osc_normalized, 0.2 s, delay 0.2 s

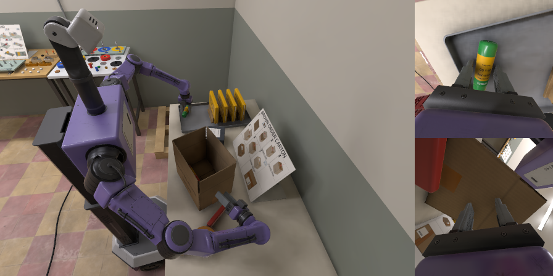R 469 -259 138, -38 92 -12, -68 -19 71, 49. L 442 514 28, 0 0 -100, 89 -46 0, 47. Base. Camera 288 -663 961, 18 67 -72, 97 -25 1

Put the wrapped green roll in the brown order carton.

[0.000, 0.000, 0.000, 0.000, 0.000, 0.000, -0.05, 0.000, 0.000, 0.000, 0.000, 0.000, 0.000, 0.36, 0.000, 0.000, 0.000]
